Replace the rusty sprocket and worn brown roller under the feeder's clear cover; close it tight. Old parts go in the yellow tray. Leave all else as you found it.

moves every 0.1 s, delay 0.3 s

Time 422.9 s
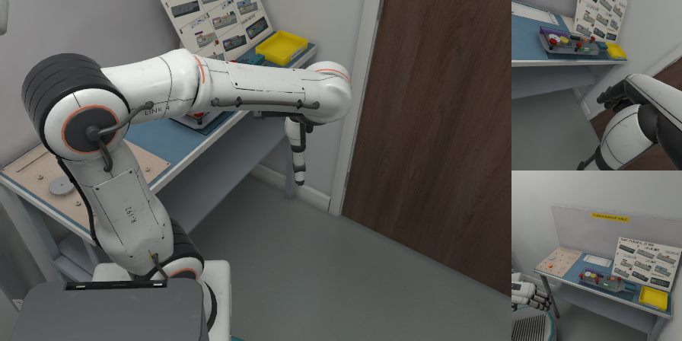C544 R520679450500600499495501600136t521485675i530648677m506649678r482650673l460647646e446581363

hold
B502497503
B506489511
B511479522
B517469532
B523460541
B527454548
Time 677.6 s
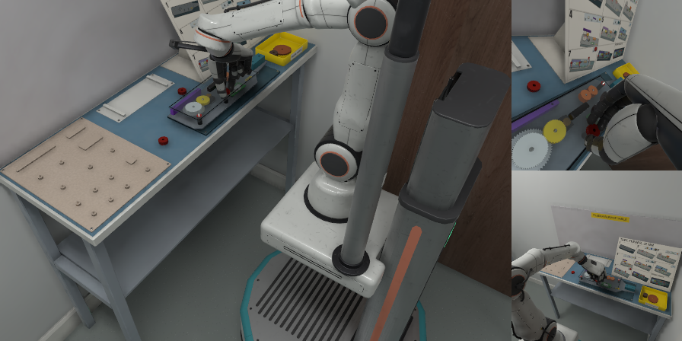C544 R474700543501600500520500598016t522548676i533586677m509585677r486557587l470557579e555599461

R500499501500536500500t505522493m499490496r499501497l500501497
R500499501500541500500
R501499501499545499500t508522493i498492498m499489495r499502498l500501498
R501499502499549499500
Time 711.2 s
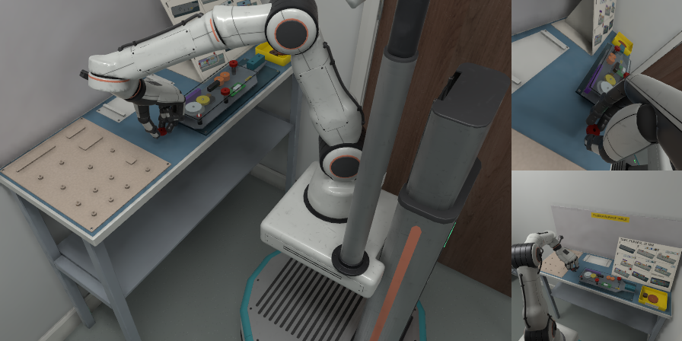C544 R432702502500600500556500583015t522549676i534584678m509586677r486558585l470558577e516606466

R520494512501483500500t502524492m500488495r499502498
R525497515501478500500t502523492i497487496
R529499517500475500500m500489495r500502499
R531499518500472500500t502522493i497488496
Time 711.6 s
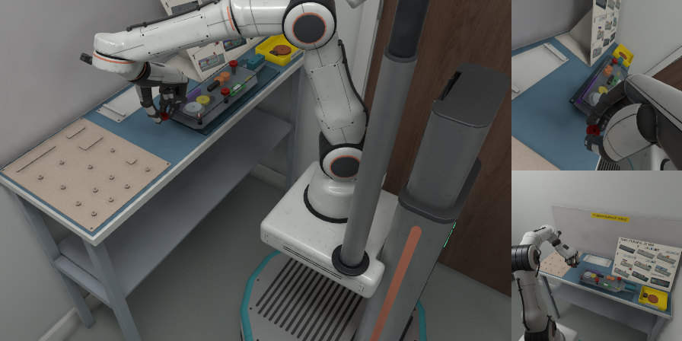C544 R436692504501600499545500589015t521549676i534584678m508585678r486559581l469559574e525603465

R530499516500474501500t502521493m500490495
R527499514501477501500t502520494
R521501512501482500500
R516504509501487500500m500491496
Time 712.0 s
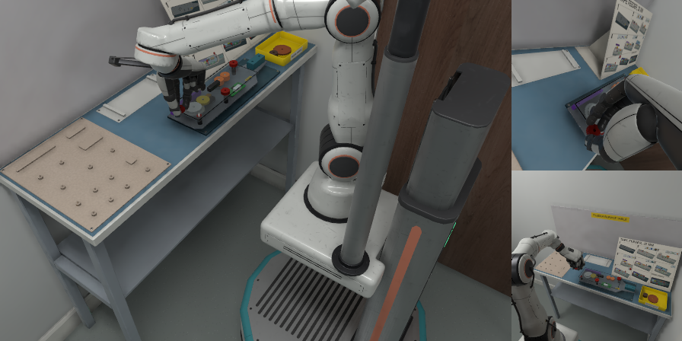C544 R447692512502600499509500600015t521549676i534584678m508585678r486561580l469559573e546599464

R510509506501492500500i498489496
R506512503500496500500
R502509501500499500500
hold
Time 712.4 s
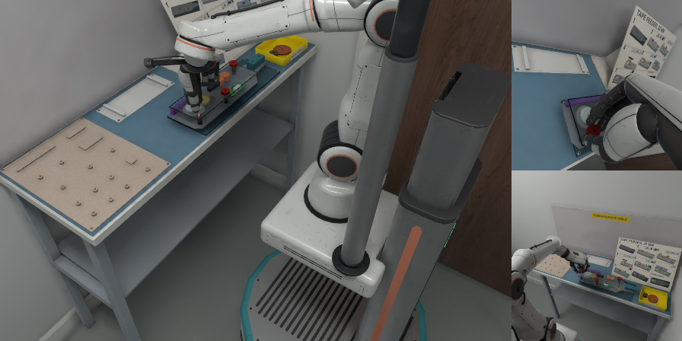C544 R456693517501600500481501598015t521548677i534583678m508585677r486561580l469559573e563600461

R501500500
hold
hold
R500502500
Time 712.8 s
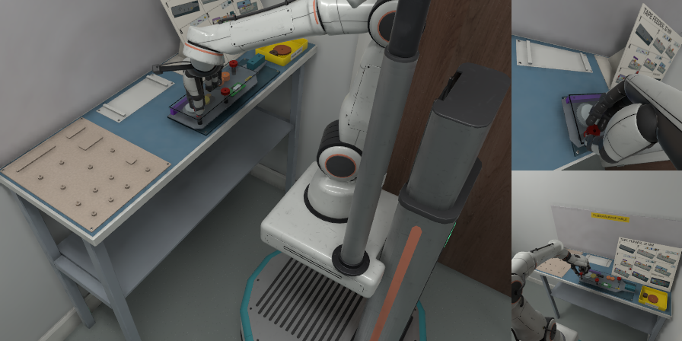C544 R457696518502600500477500597015t521548677i534583678m508585677r486561580l469559573e564600460

R499505500
R499505500
R500504500
R501504500
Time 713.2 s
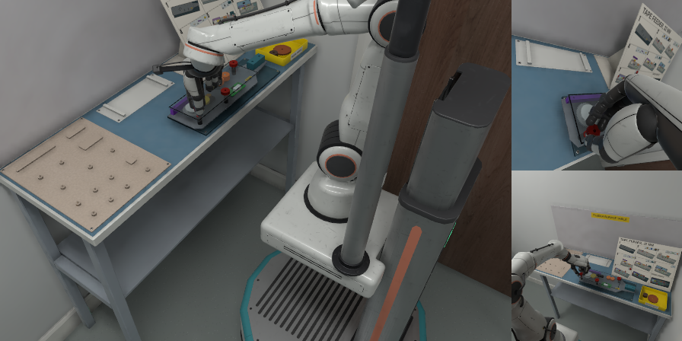C544 R457697518501600500477500597015t521548677i534583678m508585677r486561580l469559573e564600460

R501504500500502501500
R501502500500510501500
R500501500500520500500
R499501501500528499500
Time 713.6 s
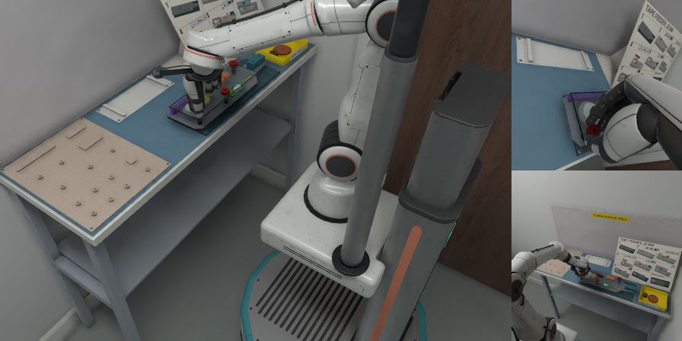C544 R457699517502600500477500597015t521548677i534583678m508585677r486561580l469559573e562600460

R499501501500534499500
R499501501500540499500
R499501501499544499500
R500501501499548499500
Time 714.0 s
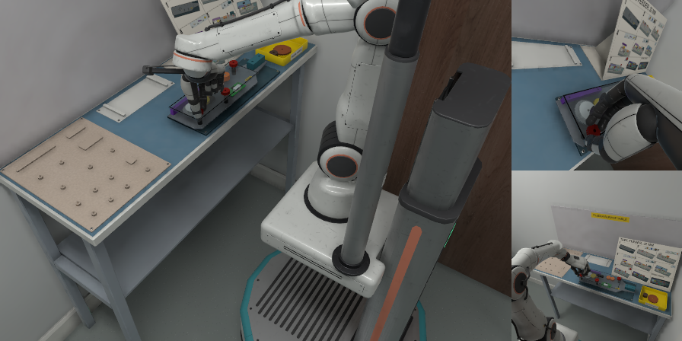C544 R457699518500600500504500600015t521548677i534583678m508585677r486561580l469559573e555599463

R500501501499550500500t505520494i497489496
R501501501499551500500
R501501502499550499500
R501501502499549499500
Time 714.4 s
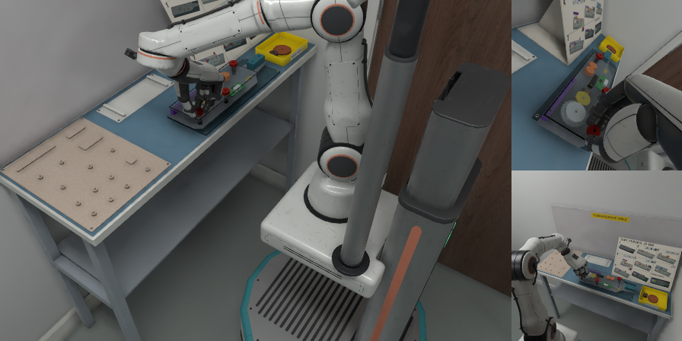C544 R456699518500600500563500578015t520548677i534583678m508585677r486561580l469559573e535601467

R501501501499547500500
R501501501499542500500
R501501501499537500500t503521493i497487495
R501501501499531500500
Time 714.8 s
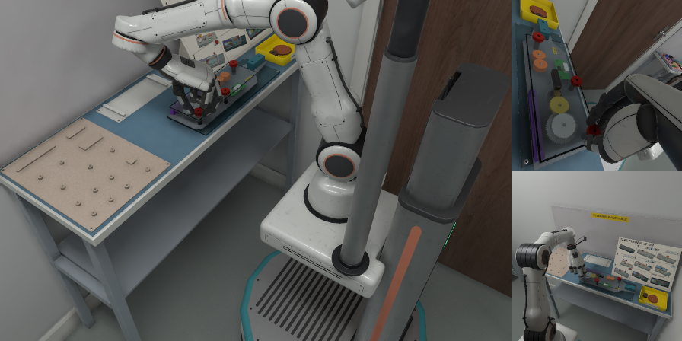C544 R456699518500600501599499514015t521548677i534583678m508585677r486561580l469559573e518606475

R501500501499525501500
R501499501499514501500t504522492m501490496
R501498500t504523492i497486495
R501497500
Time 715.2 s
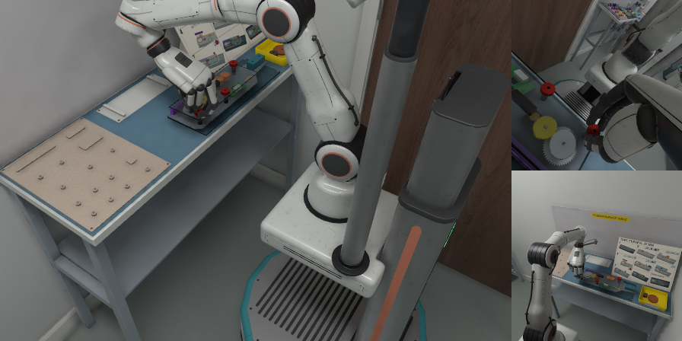C544 R456699518501600501591499458015t521548677i534583678m508585677r486561580l469559573e513610482

R501496500t504524492i497485495m499489496
hold
hold
Rt503518494i497489496m500492496
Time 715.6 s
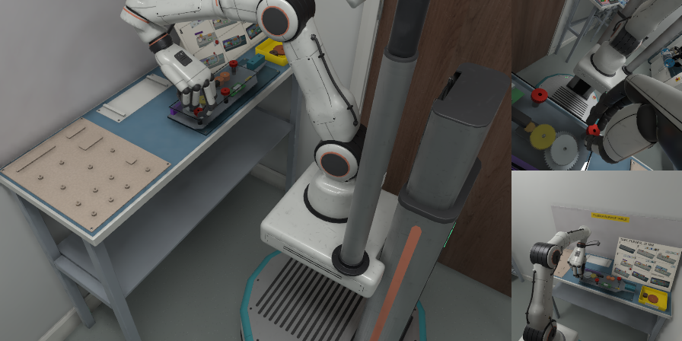C544 R456699518501600500585499447015t521548676i534583678m509586677r486561580l469559573e513610484

Rt501506499i499496499m500497499
Rt500499500i500501500m500501500
Rt500499500i500501500m500501500
Rt500498500i500502500m500502500
Ri500502499m500502499
Rt500495499i500506499m500505499r500499502l500499502
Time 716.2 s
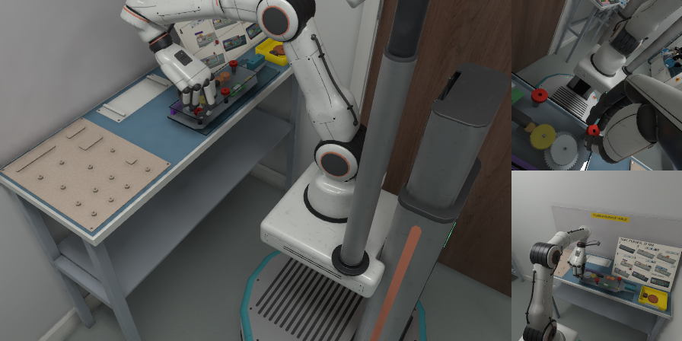C544 R456699518501600500585499447017t521547677i534584678m508587678r486561580l469559573e513610484

Rt500490500i500513500m501510500r500496505l500500504
Ri499510500m501508500r500497509l501497507
Rm501504500r500500506l500499504
Rr500500504l501497506
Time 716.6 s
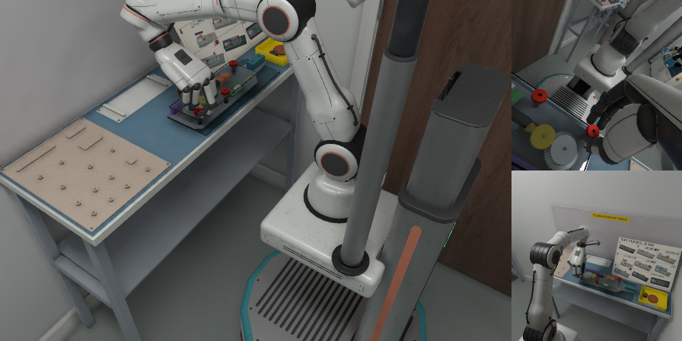C544 R456698518501600500585499447023t521545677i534588678m508590677r486560580l469559573e513610484

Rr500500503l501498504
R502499499l501498504
Rr500500503l501500503
R503499499r500500503
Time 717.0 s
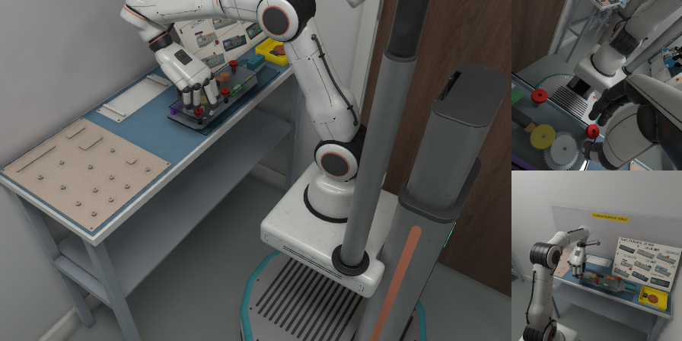C544 R456698518501600500585499447040t521536677i533598678m509597678r486558588l469557579e513610484

R504500498r500500503
R504500497
R504499497
R506499497
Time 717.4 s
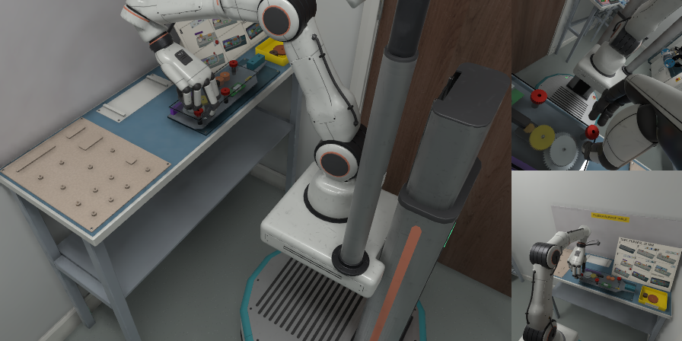C544 R457698518501600500585499447041t521535677i533598678m509597678r486557592l470555584e514610483

R510500499
R514500501
R519499500
R523500497500498500500t502506499
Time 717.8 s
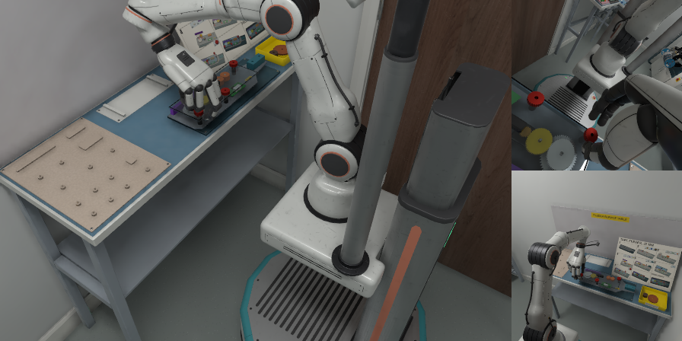C544 R459698517500600500585499447041t521535677i533598678m509597678r486557594l470556585e515609483

R527500496500489500500t502511498
R528499495499479499500t498514498
R515499487500474499500t497509498
R499500481500475499500t499501500
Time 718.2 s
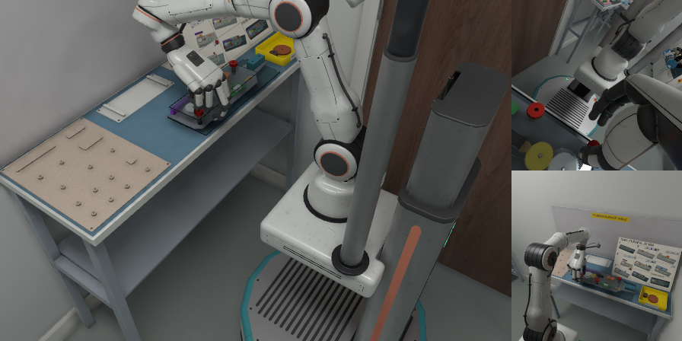C544 R465699517500600500586500448050t524526678i533598678m509597678r486557594l470556585e521606481

R484500488500484499500t499497500
R476499502t500496501
R476500510t500497501
R482500513500500500500
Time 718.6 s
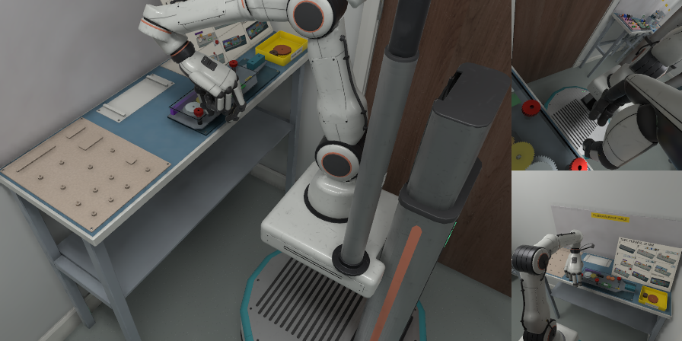C544 R472699512500600500598500480036t521540675i533598678m509597678r486557594l470556585e528603474

R492500517t505491502
R502500521t509493502
R512500518t512499501
R521500511501499500500t511506500
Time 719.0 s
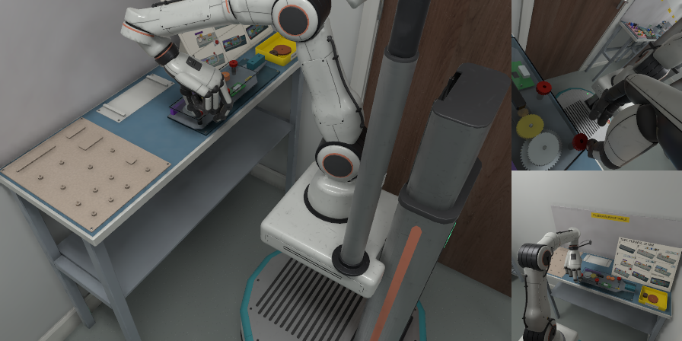C544 R462698513501600499599499485036t514541675i533598678m509597678r486557594l470556585e520606476

R527500509501489500500t506510499
R528499507500479500500t501512498
R520499495500475500500t498507499
R508499483501475500500t496502499
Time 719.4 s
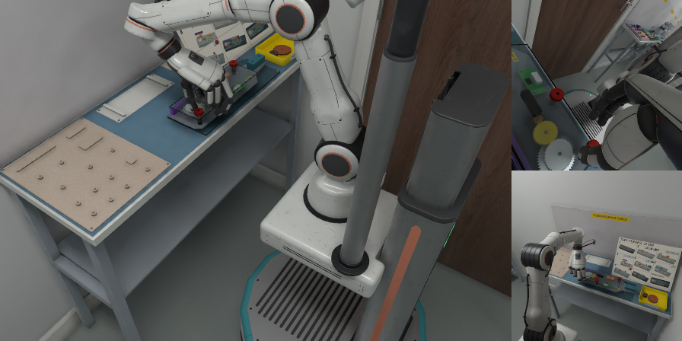C544 R465699520501600500599499487050t525526678i533598678m509597678r486557594l470556585e521606478

R491499483501484499500t495499500
R478499491500495499500
R474501499
R478500504t501494501
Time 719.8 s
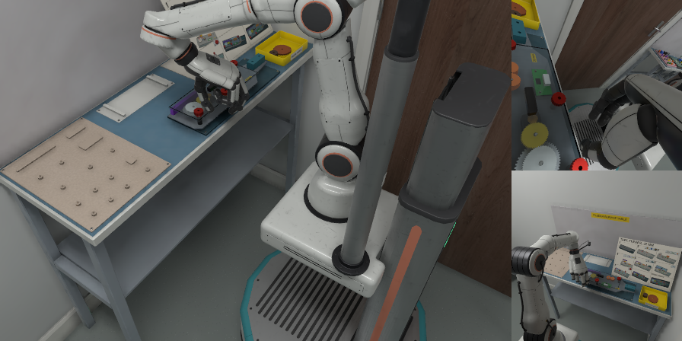C544 R473699519500600500598500521038t525538676i533598678m509597678r486557594l470556585e532601471

R485500512500500501500t505490502
R493500520t509491502
R505501521t511498501
R515500518501499500500t510504500
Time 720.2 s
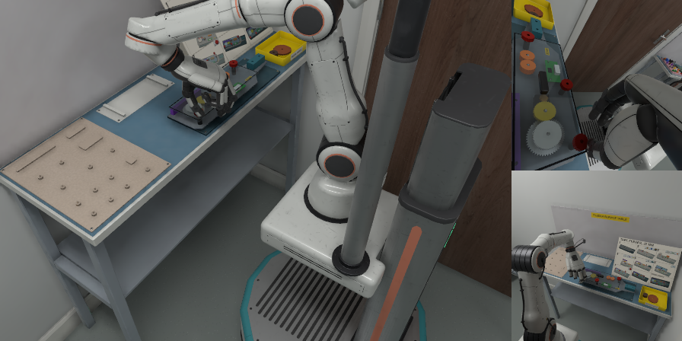C544 R464699516501600499597499526035t514542675i533598678m509597678r486557594l470556585e525603472

R522500518501489500500t506509500
R523499517500479500500t501511499
R521498503500475500500t498508499
R514499487501476500500t496502499
